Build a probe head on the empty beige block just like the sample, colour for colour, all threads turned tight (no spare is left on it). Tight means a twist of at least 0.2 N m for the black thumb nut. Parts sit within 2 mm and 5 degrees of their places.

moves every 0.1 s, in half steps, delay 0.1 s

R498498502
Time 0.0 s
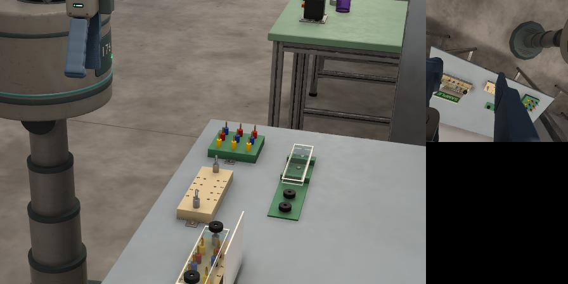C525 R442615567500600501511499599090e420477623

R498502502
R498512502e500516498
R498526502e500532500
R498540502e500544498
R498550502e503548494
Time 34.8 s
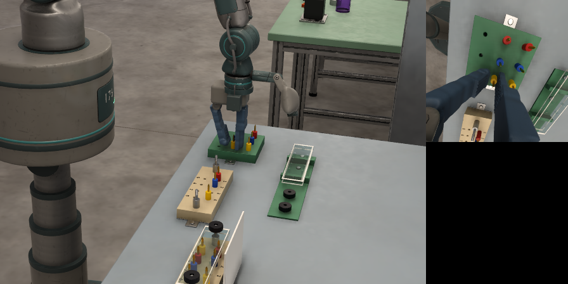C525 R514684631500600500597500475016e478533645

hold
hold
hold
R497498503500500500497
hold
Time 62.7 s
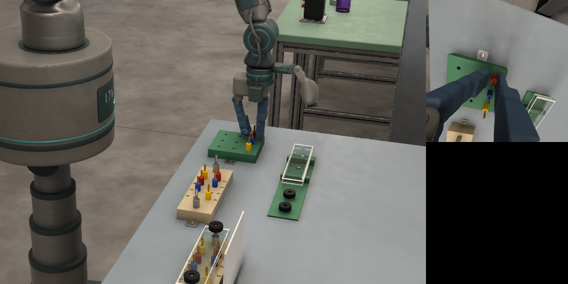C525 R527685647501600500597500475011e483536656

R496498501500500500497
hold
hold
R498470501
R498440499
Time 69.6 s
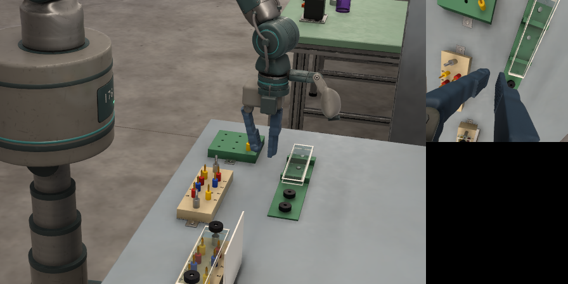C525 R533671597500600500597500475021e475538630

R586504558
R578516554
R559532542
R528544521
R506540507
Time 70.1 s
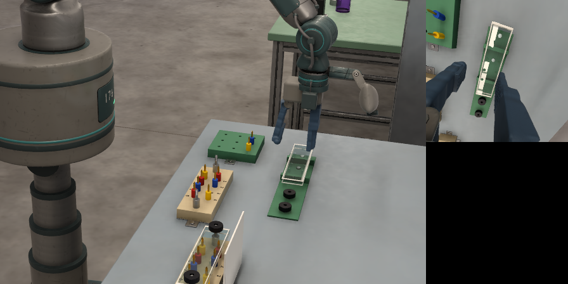C525 R554675611499600500597500475058e486549639

R498518501
R498500501
R498496501500500500500
hold
hold
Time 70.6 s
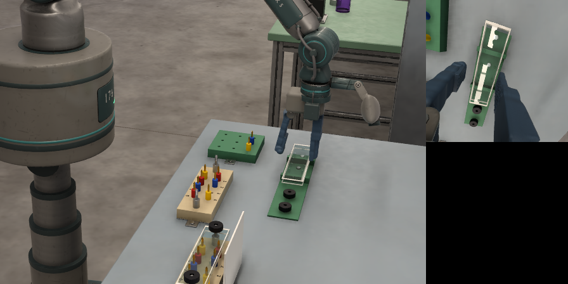C525 R555680611500600500597500475058e488553639

R499516502
R501534504
R499542504
R497534503
R495520503
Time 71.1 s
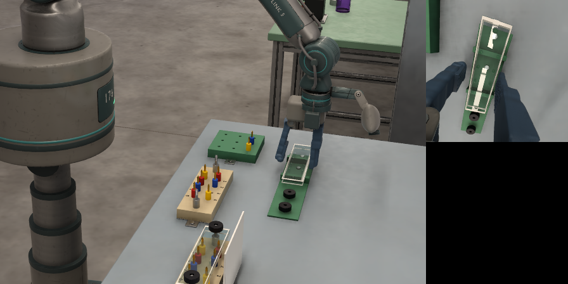C525 R556686612499600500597500475058e490558638

hold
hold
R499496502500500500485
hold
hold
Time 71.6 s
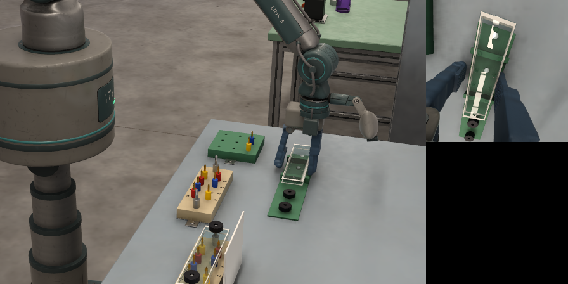C525 R555689612500600500597500475058e490560638

hold
hold
hold
R496472501500500500494
R496444501
R488416495
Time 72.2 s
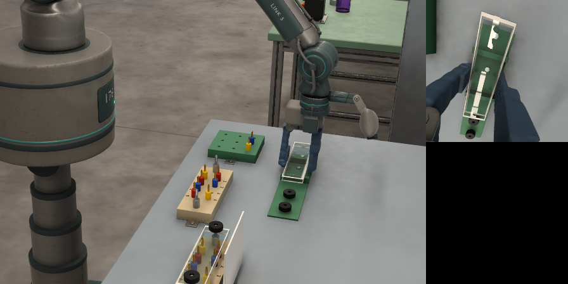C525 R555686612500600500597500475047e490558638

R474412488
R449436470
R424472456
R411492447
R409496446
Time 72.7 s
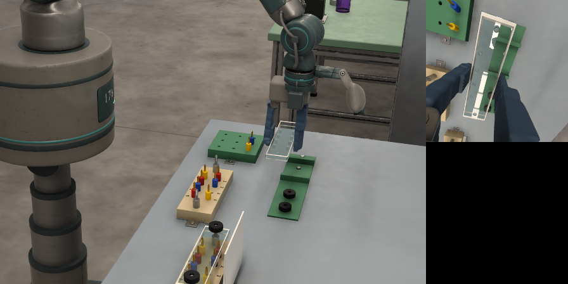C525 R543672604500600500597500475047e481543636

R409496447
R409498448
R411496447
R409498448
R411496447
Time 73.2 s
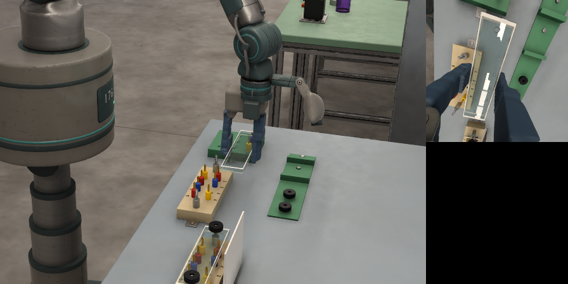C525 R519672589501600500597500475047e470535626

R415500452
R439514464
R464528481
R486522493
hold
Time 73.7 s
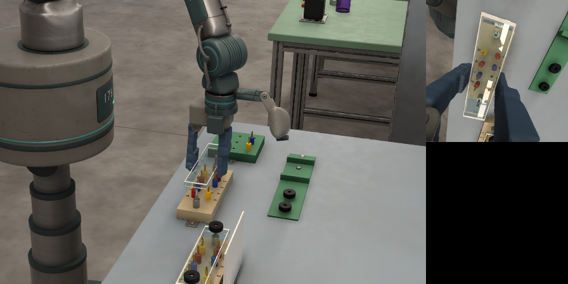C525 R503676579500600501597500475047e462534617

hold
hold
hold
R499502502
R497506503
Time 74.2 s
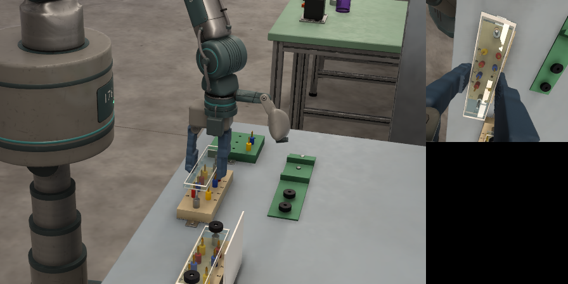C525 R503676579500600500597500475047e462534617

R497508503
R499508502
R499508502
R497510503
R497508503
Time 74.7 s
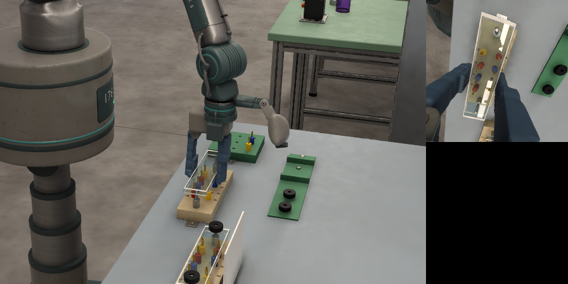C525 R503679579500600500597500475047e463536616

R497508503
R497508503
R497508503
R497508503
R497508503
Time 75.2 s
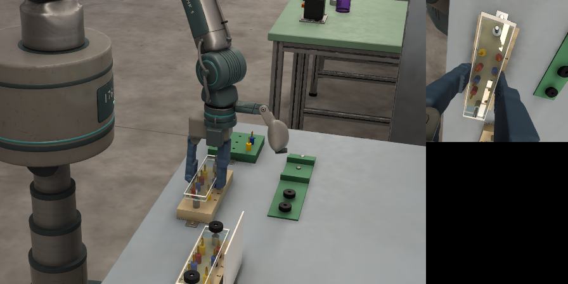C525 R503682579500600500597500475047e464538615

hold
hold
R497500503500500500510
R497500503500500500509
hold
hold
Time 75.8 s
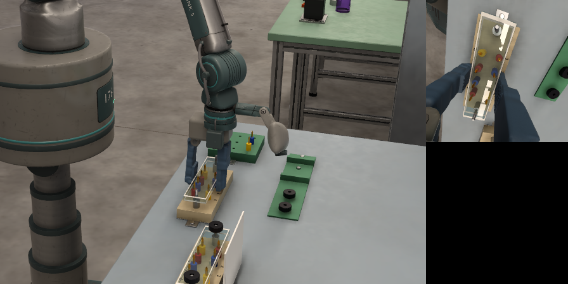C525 R503683579500600500597500475050e464539615

hold
R499496502
R501492502
R501478502
R501462502
R499454502
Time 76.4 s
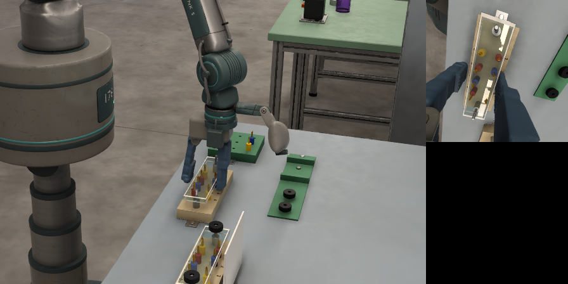C525 R503682579500600500597500475056e464538615

R499456502500496500500
R506458498500480500500
R512464497500458500500
R523476493500436500500
R531488493500422500500
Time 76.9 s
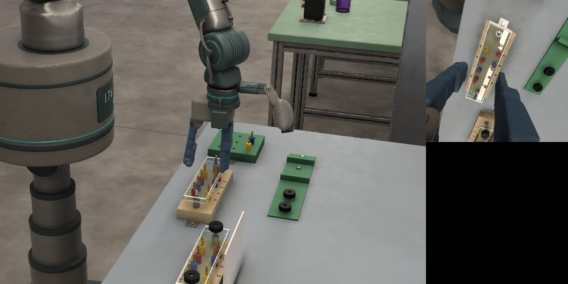C525 R505671579500600500600500490056e461532619

R536496489500410500500
R537498489500400500477
R538498489500396500500
R537496490498394499500
R536496490499394499500
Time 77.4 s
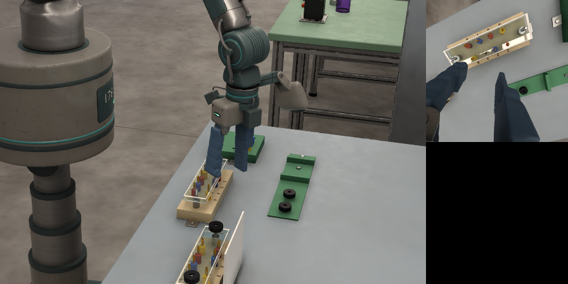C525 R515670576500600500573500569056e465536618

R537498491500394500500
R539498489500396500500
R537498490498396500500
R536500489498394500500
R536504490498394500500
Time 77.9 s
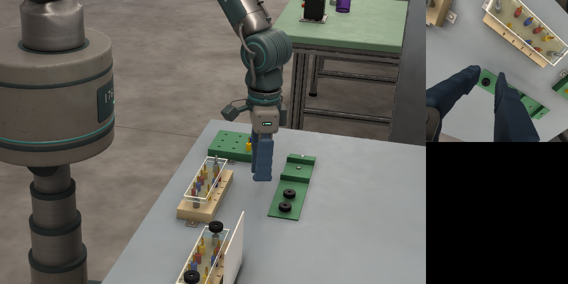C525 R525670572500600500483500599033e469543617

R531514491500394500500
R525522494500398500500
R517530497499416499500
R509534499497438500500
R503536501497458499500
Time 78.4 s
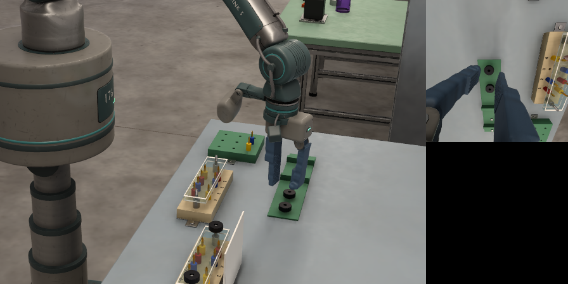C525 R533675570500600501411500546033e474552616

R500532500498474501500
R498518501500488500500
R499504502
hold
hold
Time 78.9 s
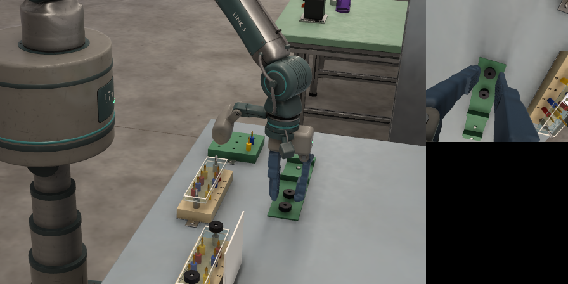C525 R534682569500600500403500525033e476557615

R501508502
R502520501
R502526501
R502522501
R501514502
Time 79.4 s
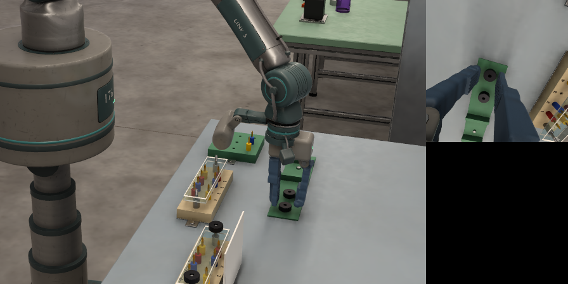C525 R535686569500600501403500525033e477560614

R500506500
R498502501
hold
hold
R499496502498500501489
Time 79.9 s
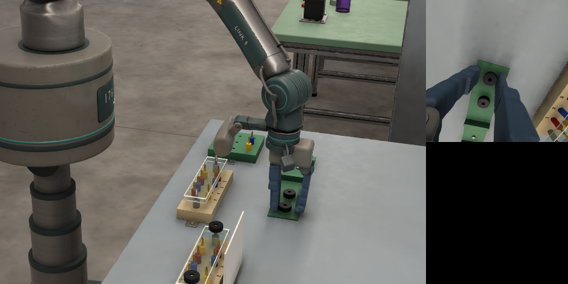C525 R535689569500600500403500525033e477563614

hold
hold
hold
R497496503500500500495
hold
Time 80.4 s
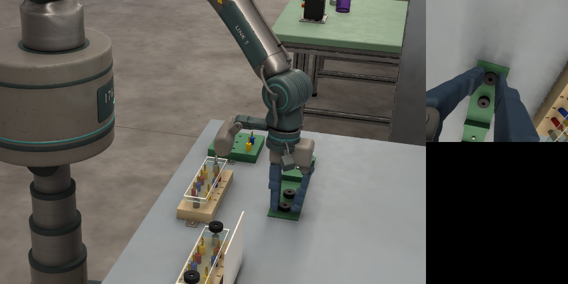C525 R535689569500600500403500525025e478563614

hold
hold
R499474502
R498448501499498498500
R492422500499490498500
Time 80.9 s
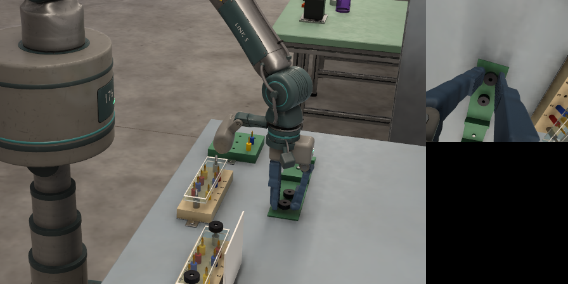C525 R535686569500600500403500525025e477561614

R477416500500482500500
R451430493500472502500
R425456487500464502500
R409480485500462500500
R405492483500462500500
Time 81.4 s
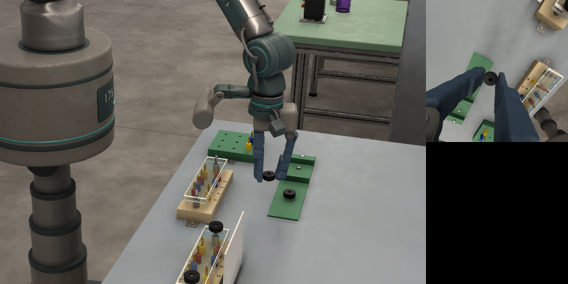C525 R523670567501600500400501501025e469545615

R402496484500462502500
R403496483500462502500
R405498484500464502500
R409500486500470502500
R428504488499480502500
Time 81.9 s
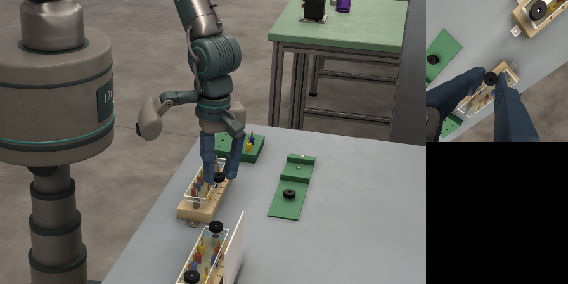C525 R498670562501600501405501468025e457536610

R452510493499490502500
R477508499499496502500
hold
hold
hold
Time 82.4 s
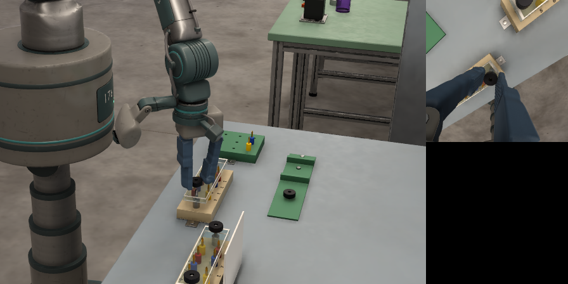C525 R489672561500600500408500461025e452534608

R497498501
R498502499
R500504500
R501506503
R499508502
R499508502
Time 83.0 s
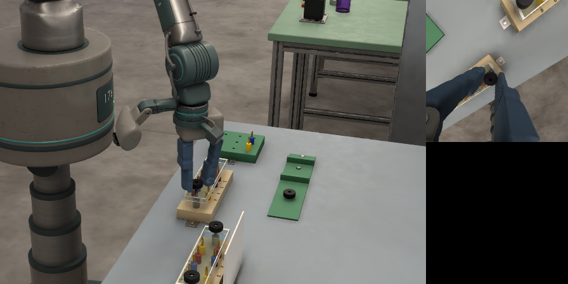C525 R490674560500600500408500461025e452535607

R497506501
R499506502
R498506504
R497504503
hold
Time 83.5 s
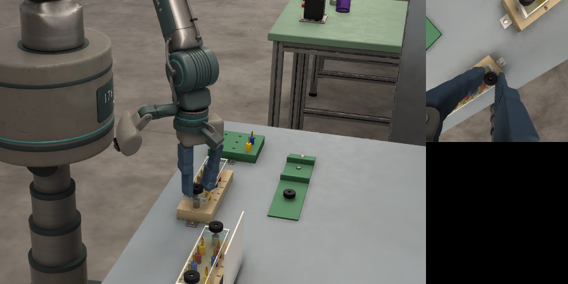C525 R490676560500600500408500461025e453537607

hold
R496502505500526500500
R496502509500558500500
R495502513501584498500
R497502514500600498500
R499502516502608498500
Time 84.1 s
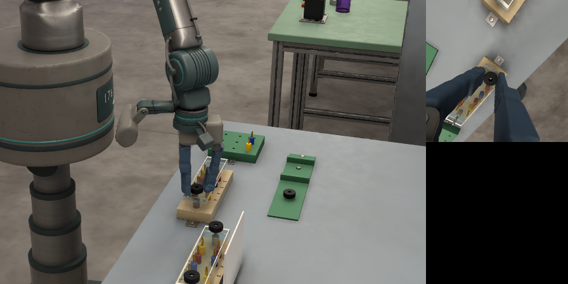C525 R490676561500600500400500497025e453536607

R502502514502610500500
R503502514502612499500
R506502513502612499500
R507502510503610497500
R509502508502610497500
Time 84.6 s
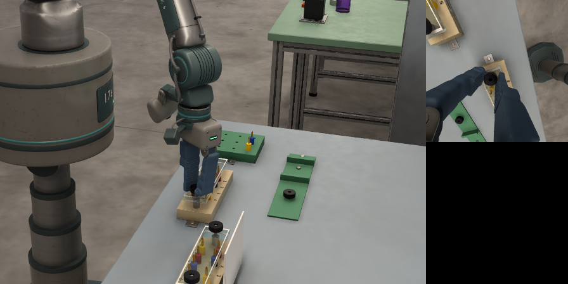C525 R491676564499600499444500583025e454536609

R508502506502610496500
R509502504500610498500
R508502500500612498500
R508502498502612498500
R507502497501610497500
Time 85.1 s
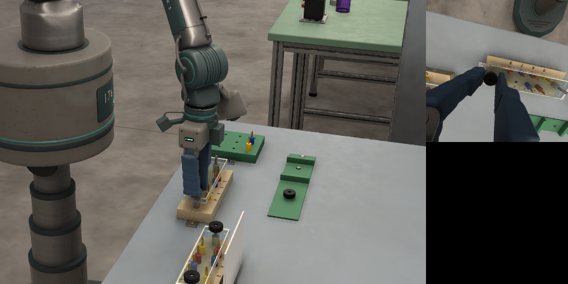C525 R494676564500600500542501591025e456537609

R505502494500610497500
R503502494500612497500
R501502491499612497500
R499502491500610500500
R495502491500610500500
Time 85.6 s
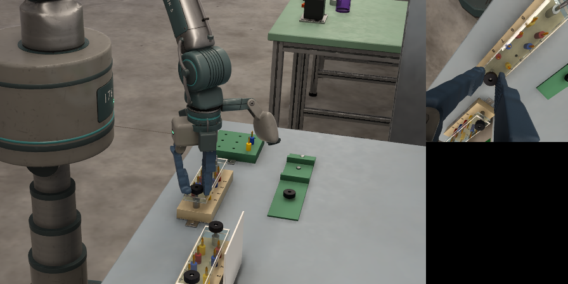C525 R496676562501600500599499512025e456538608

R493502493500612498500
R491502492499612498500
R488502495500610500500
R486502496500610500500
R486502499500612500500
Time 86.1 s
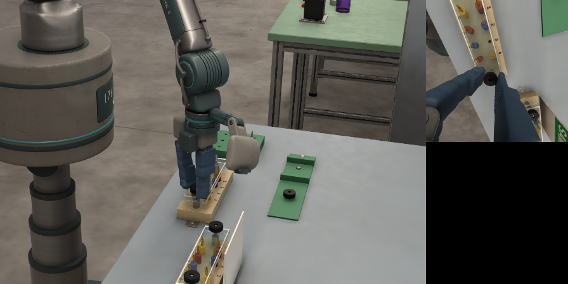C525 R495676559501600500562500422025e455539607

R484502501500612500500
R484502504502610501500
R484502505502606500500
R487502506502592502500
R488502508501572502500
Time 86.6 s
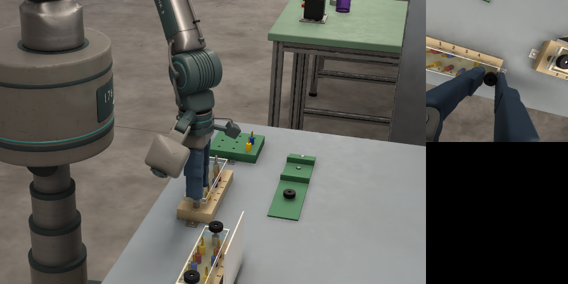C525 R492676558501600500467500406025e454538606

R492502507501542502500
hold
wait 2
R498496501500500500500
hold
hold
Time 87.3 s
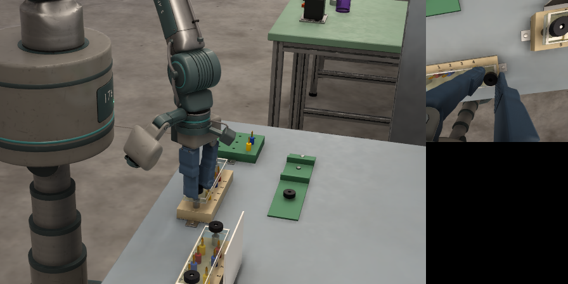C525 R491676559500600500437500422025e454538606

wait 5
R498496501500500500510
R498496501500500500508
hold
hold
R498498504500496500500
R498496501500480500500
R499494498500456500500
